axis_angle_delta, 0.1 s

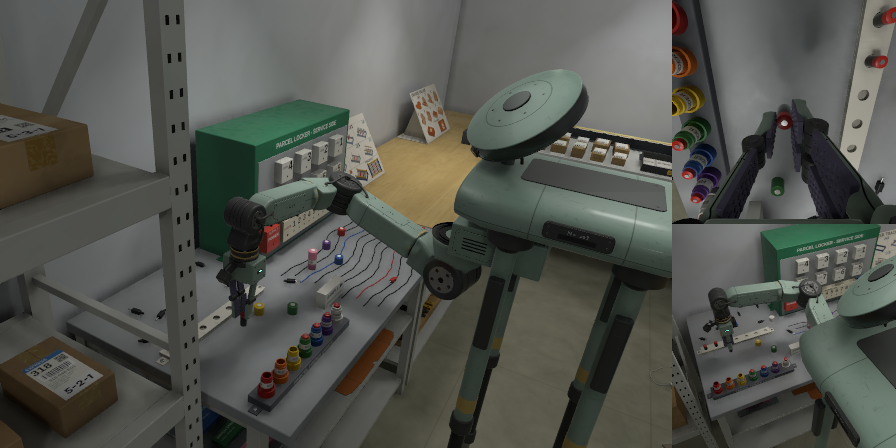R 622 315 121, 1 0 -100, 100 -1 1, 14. Base. Camera -9 1142 857, 40 -81 -43, -88 -48 8

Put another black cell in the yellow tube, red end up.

position: -5.1 0.0 0.8; rotation: -0.08 0.98 -0.16 0.6; gripper: 1.1
